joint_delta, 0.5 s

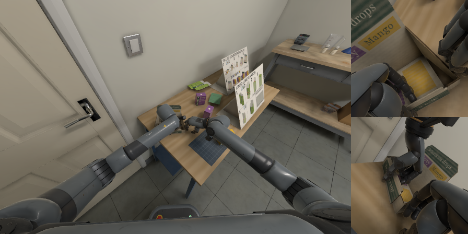R joints 14 42 -34 106 55 -41 -18, 557 -115 28, 17 19 -97, 60 76 26, 22, tips 17 25 124, 25 61 123, 6 68 124, -14 68 121. L joints 34 15 -48 86 19 -84 59, 563 8 17, -28 -4 -96, -96 -7 28, 4, tips 13 -29 124, 24 -54 122, 6 -45 63, -14 -43 57. Torso joints 686. Base. Camera 126 -5 639, 66 -3 -75, -4 -100 0

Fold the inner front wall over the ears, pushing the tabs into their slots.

R511477484492473494518509t500500500i502520503m500500500r500501500 L498498496487502509499496t504489498i500499501m500500500r500500501 T499 B500500500
